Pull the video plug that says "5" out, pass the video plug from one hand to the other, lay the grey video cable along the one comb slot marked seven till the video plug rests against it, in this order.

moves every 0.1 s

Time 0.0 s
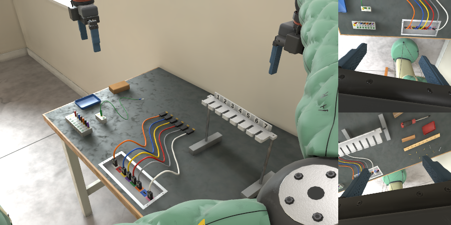C536 R572585396500600500554500416110e529551278 L435591468500600500554500416110e309529484

R499499498 L499499498
R499501498 L499500498
R500506498e502511508 L500505498e508505501
R500513498e502519508 L500513498e509513501
R500520499e502524508 L500520499e508519502
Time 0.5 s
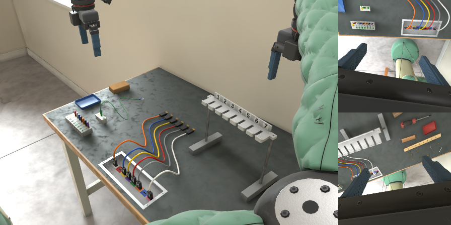C536 R572590396500600500554500416110e529554278 L435595468500600500554500416110e309533484

R500524499e503525507 L500524499e508519502
R499524498e503526506 L499524498e508520502
R499520498e502525506 L499520498e508520502
R499517498e502523507 L499517498e508519501
R499517498e502523507 L499517498e508518501
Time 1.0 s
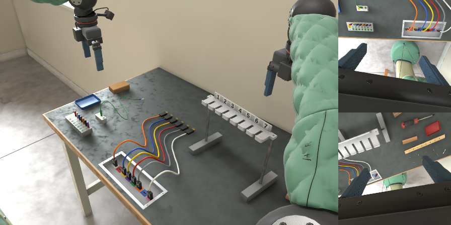C536 R572601396500600500554500416110e530566278 L435607468500600500554500416110e309544485

R499519498e502523507 L499518499e508519501
R500519499e502523507 L500518499e508518501
R500519499e502523507 L500518499e508518501
R500518498e502523507 L500518498e508518501
R499516498e501522507 L499517498e508518501
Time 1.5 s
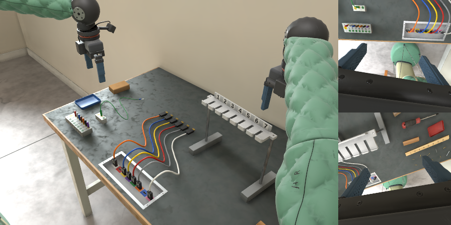C536 R572613396500600500554500416110e530577278 L435619468500600500554500416110e309555485

R499513498e501521508 L499513498e507518500
R499508498e501515508 L499507498e507512500
hold
hold
R500499498
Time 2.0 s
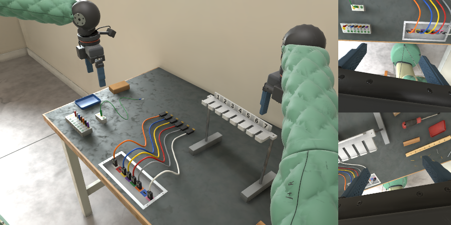C536 R572616396500600500554500416110e529582278 L435622468500600500554500416110e309561484

hold
L500499499
L501500498500501500460
L502503495500503500460
L506508490500507500460
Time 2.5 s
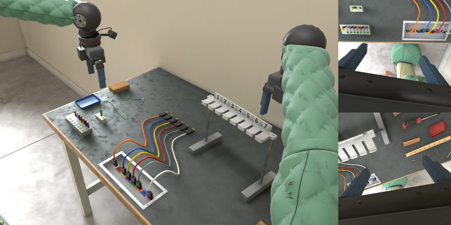C536 R572616396500600500554500416110e529582278 L435623467500600500552500414109e310561484

L510514485500511500460
L513519482501514500460
L515522480501517500461
L515522479500518500500
L515522479499517499500
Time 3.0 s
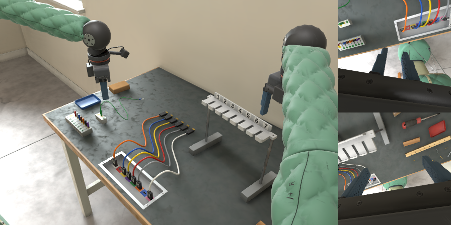C536 R572616396500600500554500416110e529582278 L443635457499600500523501403030e321559487

L515523478500517499500
L515523478500518500500
L515523478500518500500
L516523478500518500500
R499499499 L516523478500518500500
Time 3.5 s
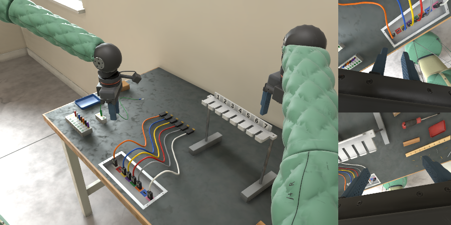C536 R572616396500600500554500416110e529582278 L452648446499600501489501401030e337559489

L515523479499517499500
L515523479499517499500e538515512
L515523479500518500500e541524517
L515523479500518500500e541522513
L515523479500517499500e540524513
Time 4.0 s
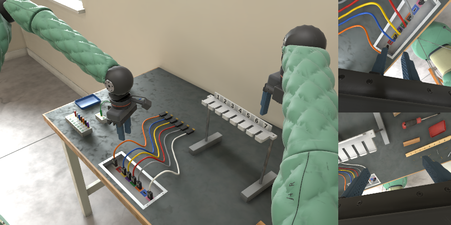C536 R572616396500600500554500416110e529582278 L460660436499600500460500408030e355565494

L515523478500518499500e541526512
L515523479499518500500e541520506
L514521480499516500500e538513500
L513520481500515500500e536510498
L510516485500512499500e529510498
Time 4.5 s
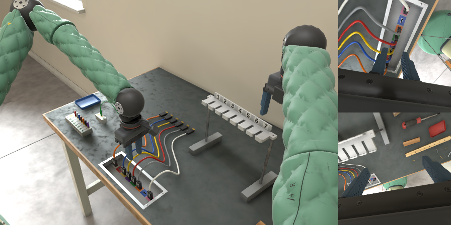C536 R572616396500600500554500416110e529582278 L470674424499600500432500427030e374573496

L507511490500509499500
L503505495500505500500
hold
hold
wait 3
L498498499
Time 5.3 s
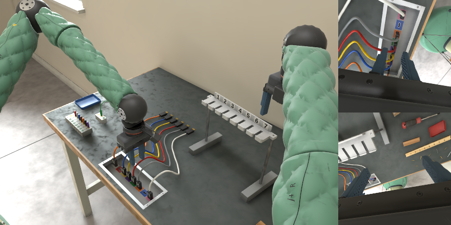C536 R572616396500600500554500416110e529582278 L471677422500600500427500432030e379574495

L498497499
hold
hold
L499499500
L499500500
L498505498
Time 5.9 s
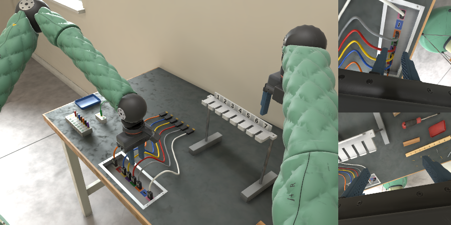C536 R572616396500600500554500416110e529582278 L471676422500600500427500432030e379574495

L497512497
L497521497
L498528498
L499530499500501499500e519518504
L500529499e519519505
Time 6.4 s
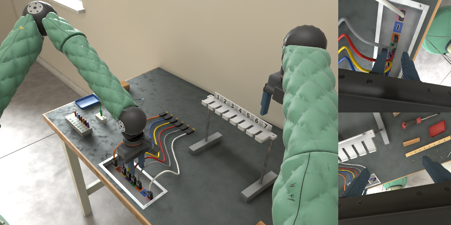C536 R572616396500600500554500416110e529582278 L470689421500600500427500432030e384578496

L501525498
L502520497500500500500
L502517497
L500516497e514516503
L500513498e510516505
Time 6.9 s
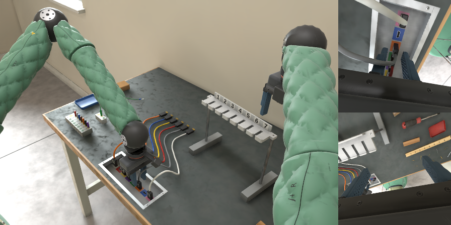C536 R572616396500600500554500416110e529582278 L471701420500600500427500432030e392584496

L499509500e508514503
L499504500
hold
hold
L499499500
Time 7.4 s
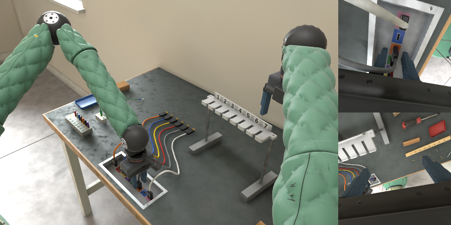C536 R572616396500600500554500416110e529582278 L471704420500600500427500432030e393586497

L499499500500500500470
hold
hold
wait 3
R499498500500500500460 L499498500
R499498500500500500460 L499495500
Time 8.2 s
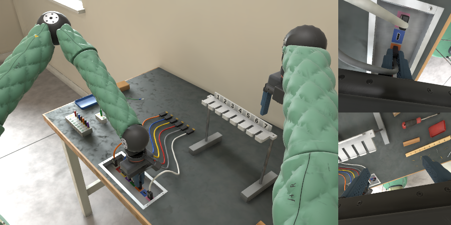C536 R572616396500600500554500416110e529582278 L471704420500600500427500432010e393586497

R497498500501500500460 L499490500
R495497501502500501460 L499483500
R491494503503499503471 L500473500
R486492507506498505500 L500466500
R481489511509498508500 L500463500499500498500e485494503
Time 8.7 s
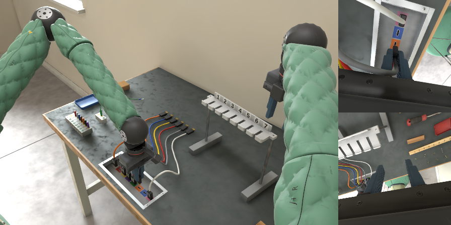C536 R569614398495600505555507417045e530583277 L471694420500600500427500432010e388581496

R478487513511498510500 L502460501497499497500e480498507
R476486515512497511500 L505457503494499494500
R474486516512497511500 L508455504491499491500
R474485516512497511500 L510455504489499488500
R473484515512497511500e506513504 L511456505488499487500e466518518
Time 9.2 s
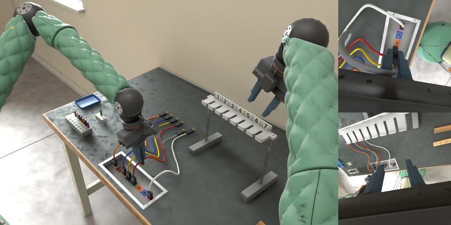C536 R556607406475594525555535424045e532589275 L475671422514598488428502431010e371580501

R474485514512497511500e506513503 L512456505487498486500e468521517
R475484515513497511500e507515504 L512455505487498486500e471520515
R476484514513497511500e507516505 L512456505488499486500e475519513
R476484513512497512500 L512455505487499486500e477517510
R475483513512497512500 L512454505487498486500e477507505
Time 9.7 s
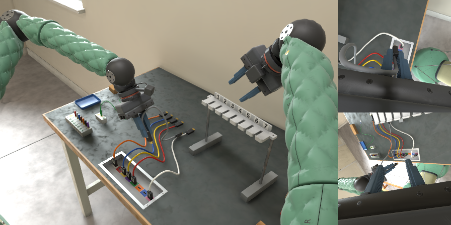C536 R543600414455579543548562438045e535594274 L482647425539586466430503428010e353589508

R475483513513497511500 L512453505487498486500e481505504
R475483513513497511500 L512452505487498486500e485512506
R475483513513497512500 L511453505487499486500e489519508
R475483513512497512500 L512454506487499486500e491520509
R476483512512497511500 L511453506487498486500e495519508
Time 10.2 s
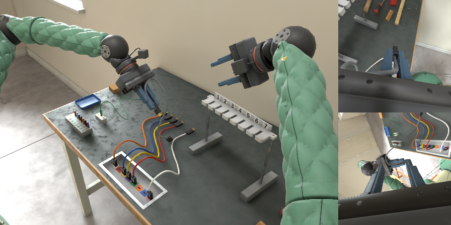C536 R530591421438556555536583456045e538603274 L489622428559563450434503425010e342594510

R476482512513497511500 L510452506487498485500
R476482511513497511500 L509452506488498485500
R476482511513497512500 L508452507487498486500
R476483511513497512500 L506452509487499486500
R478484512512497511500e506524516 L504454511488499486500
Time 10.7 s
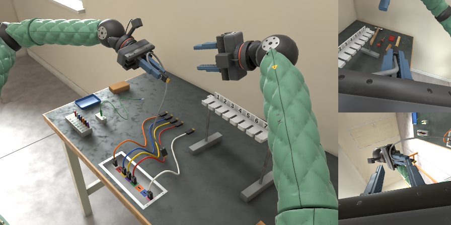C536 R517582429426528562518596479045e542614279 L493597433574532441437502422010e338602513

R477485512512497511500 L502455514488498486500
R478487511512497510500 L501459516488498487500
R481491509510498509500 L501466516489499488500
R487494507508498507500 L502476513492500491500
R492496504505499505500 L502486509495500494500
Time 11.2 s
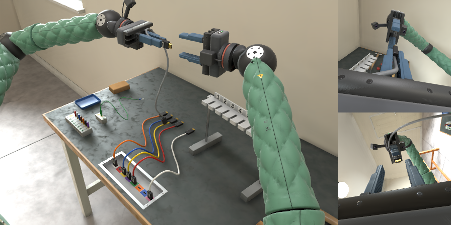C536 R507577435421503561502600498045e544626286 L494578443579503439439500421010e338613517

L500493502
R498498498501500501500 L499496498
hold
R499499498
hold
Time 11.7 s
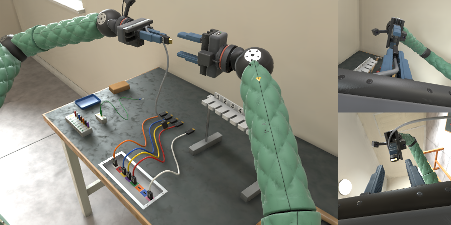C536 R506576435421500561500600500045e544628287 L495576444579500439439500421010e338615517

hold
R499498498 L500499497
hold
R499498497 L500498497
hold
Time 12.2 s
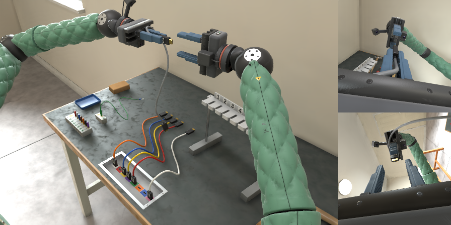C536 R505576435421500561500600500045e544628287 L495576443579500439439500421010e338615517

hold
hold
hold
hold
hold
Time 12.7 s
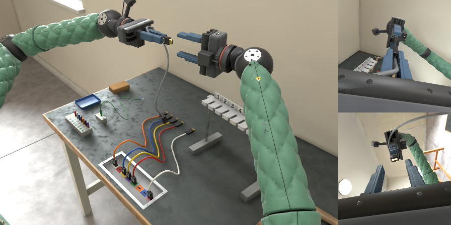C536 R505576435421500561500600500045e544628287 L495576443579500439439500421010e338615517

hold
hold
hold
hold
hold
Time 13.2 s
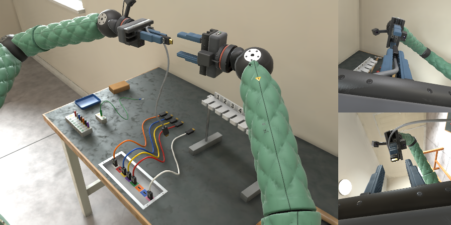C536 R505576435421500561500600500045e544628287 L495576443579500439439500421010e338615517

hold
hold
hold
hold
hold
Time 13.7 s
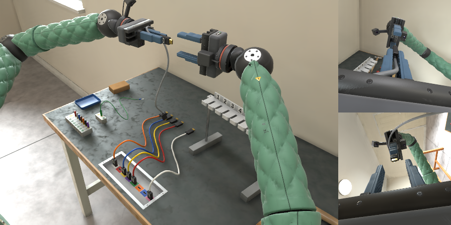C536 R505576435421500561500600500045e544628287 L495576443579500439439500421010e338615517

hold
hold
hold
hold
hold
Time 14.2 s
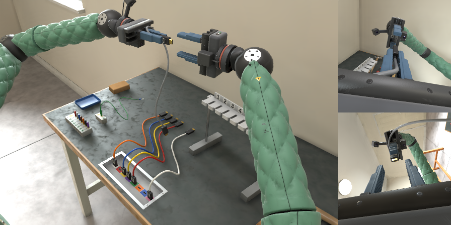C536 R505576435421500561500600500045e544628287 L495576443579500439439500421010e338615517

hold
hold
hold
hold
hold
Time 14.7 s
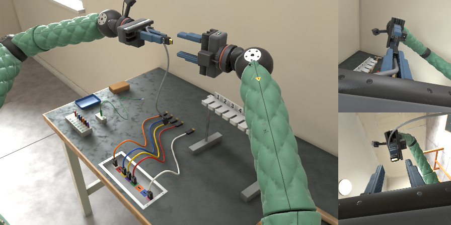C536 R505576435421500561500600500045e544628287 L495576443579500439439500421010e338615517

hold
hold
hold
hold
hold
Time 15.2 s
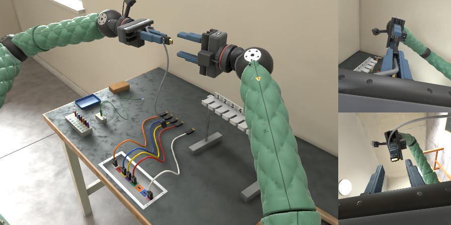C536 R505576435421500561500600500045e544628287 L495576443579500439439500421010e338615517

hold
hold
hold
hold
hold
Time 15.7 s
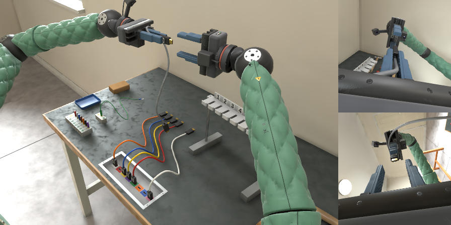C536 R505576435421500561500600500045e544628287 L495576443579500439439500421010e338615517

hold
hold
hold
hold
hold
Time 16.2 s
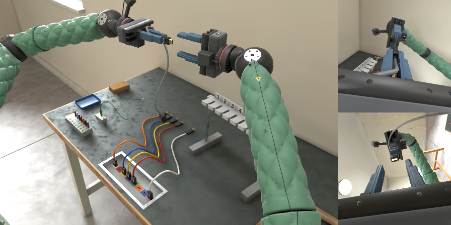C536 R505576435421500561500600500045e544628287 L495576443579500439439500421010e338615517

hold
hold
hold
hold
hold
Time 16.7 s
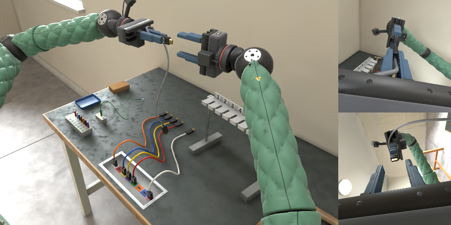C536 R505576435421500561500600500045e544628287 L495576443579500439439500421010e338615517

hold
R494498502
R489498506e499498511
R483498511
R481498513
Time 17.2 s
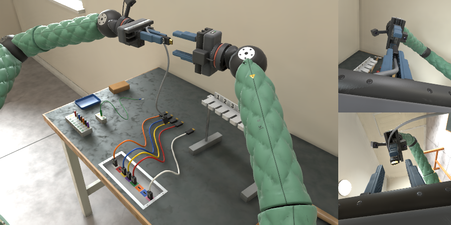C536 R501576438420500561500600500045e544626289 L495576443579500439439500421010e338616517

R482497511
R487498508
R493498503
hold
hold
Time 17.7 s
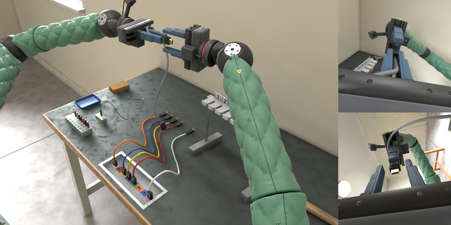C536 R495576443421500561500600500045e543626293 L495576443579500439439500421010e339615517

hold
hold
hold
hold
hold
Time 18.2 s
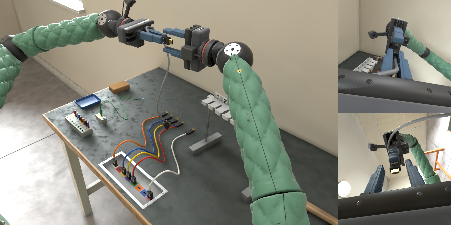C536 R495576443421500561500600500045e543626294 L495576443579500439439500421010e338615517

hold
R500498498500500500460
R500498498500500500460
R499499498500500500460
R499499498501500500476
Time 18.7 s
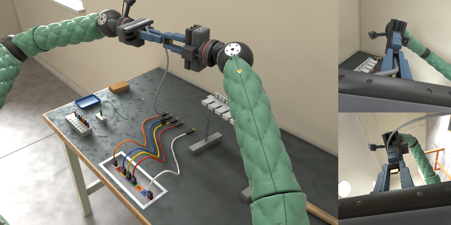C536 R496576443421500561500600500020e543626293 L495576443579500439439500421010e338615517

hold
hold
hold
hold
hold
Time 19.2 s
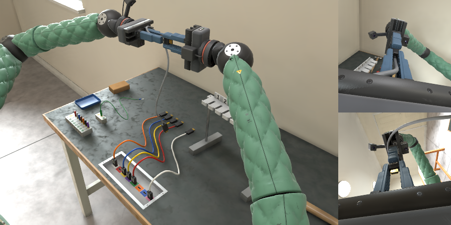C536 R496576443421500561500600500020e543626293 L495576443579500439439500421010e338615517

hold
hold
hold
R499497498
R499496497
